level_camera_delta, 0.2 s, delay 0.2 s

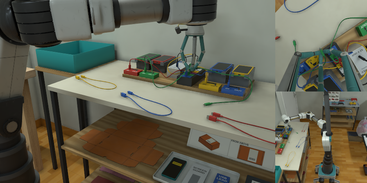R 238 293 1032, 1 100 0, 15 0 99, 3, tips 0 -6 198, 12 6 199, -4 1 199. Base. Camera 403, 0 36 93, 100 0 0

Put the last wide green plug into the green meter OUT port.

R500531501500490500512t500513495i476486489m522491490 B500500500
